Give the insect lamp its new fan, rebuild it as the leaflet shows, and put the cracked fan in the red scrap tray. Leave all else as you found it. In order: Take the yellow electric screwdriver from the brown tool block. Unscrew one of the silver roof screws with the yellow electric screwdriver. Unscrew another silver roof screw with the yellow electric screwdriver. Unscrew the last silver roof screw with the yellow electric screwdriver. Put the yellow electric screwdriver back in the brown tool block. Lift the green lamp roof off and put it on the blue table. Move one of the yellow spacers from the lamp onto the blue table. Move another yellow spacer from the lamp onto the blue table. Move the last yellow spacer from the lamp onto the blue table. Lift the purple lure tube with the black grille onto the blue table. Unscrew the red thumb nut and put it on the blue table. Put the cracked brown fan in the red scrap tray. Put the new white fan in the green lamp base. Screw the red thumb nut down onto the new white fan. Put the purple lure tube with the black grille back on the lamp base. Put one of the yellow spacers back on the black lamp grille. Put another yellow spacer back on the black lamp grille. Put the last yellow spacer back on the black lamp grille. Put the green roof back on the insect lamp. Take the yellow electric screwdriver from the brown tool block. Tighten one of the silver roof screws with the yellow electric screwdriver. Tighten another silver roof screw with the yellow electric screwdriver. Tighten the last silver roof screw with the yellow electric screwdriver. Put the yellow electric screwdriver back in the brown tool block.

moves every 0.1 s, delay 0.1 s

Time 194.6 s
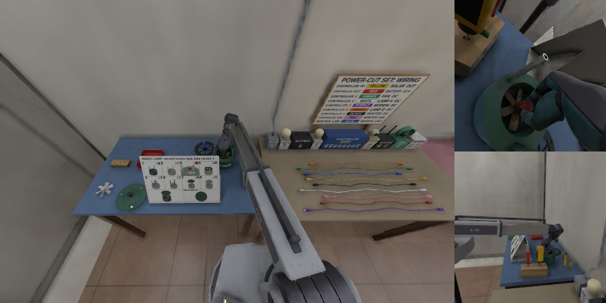C550 R498696413487598515468511406004t515530622i516565623m506533577r492530570l483531563e515641409

R500486500500516500500
R500477500500528501500
R500469499500538501500
R500465499501543500500
R500465500501544500500
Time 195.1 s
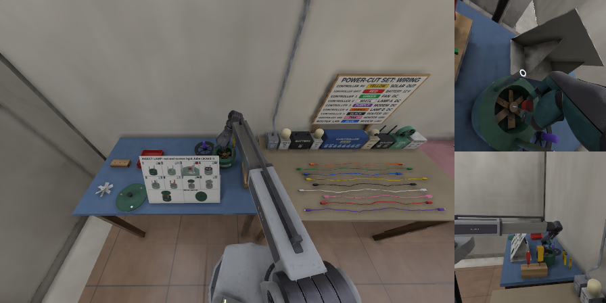C550 R498685413496598519429511431004t515530622i516565623m506533577r492530570l482531563e522629399

R499465500500544501500
R499467500500545501500
R500474500501545500500t501506498i500495499
R500483501501541500500l501500500
R500492500501526501500m500500499r500500498l501500499
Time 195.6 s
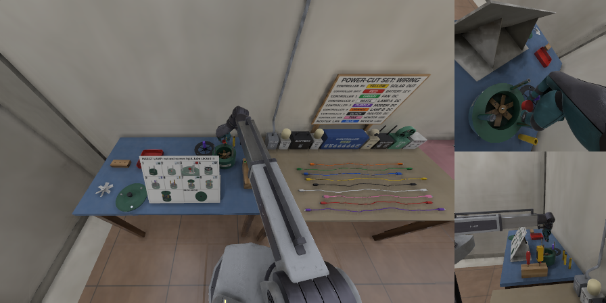C550 R498670413510598517401511497004t515530622i515565623m506533577r492530570l482531563e524617385

R500497500i501494499
R500500500501502500500t501504499i501495499r500500498
Ri501496499r500500499l501500501
R501500500m500500501
R502498501t500504499r499500500
